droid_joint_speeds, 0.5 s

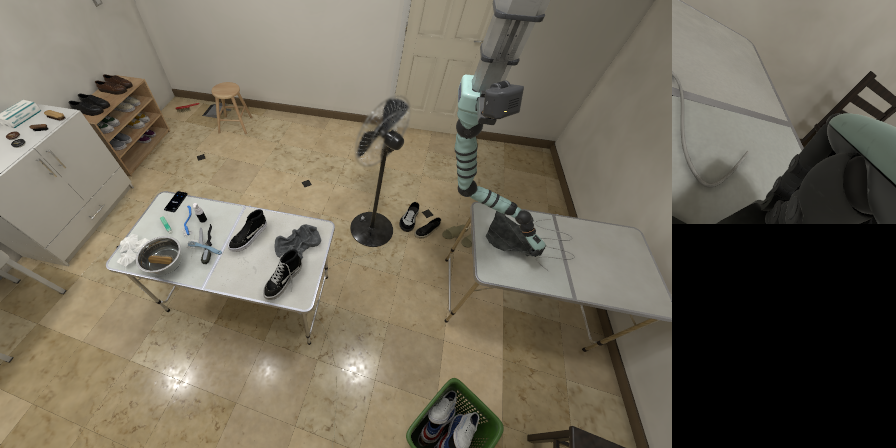R joints -79 12 75 23 -40 2, 183 544 90, 10 14 -99, 57 80 17, 0, tips 13 37 126, 21 51 126, 5 51 127, -12 43 55, -28 40 50. Torso joints 345. Base. Camera 1332 -313 1563, -58 -13 -80, -24 97 1

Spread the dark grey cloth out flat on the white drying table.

[0.10, 0.34, -0.88, -0.07, 0.50, 0.25, 1.00, 0.000, 0.000, 0.000, 0.000, 0.000, 0.000, 0.000, 0.000, 0.000, 0.000, 0.000, 0.000, 0.000, 0.000, 0.000, 0.000, 0.000, 0.000, 0.000]
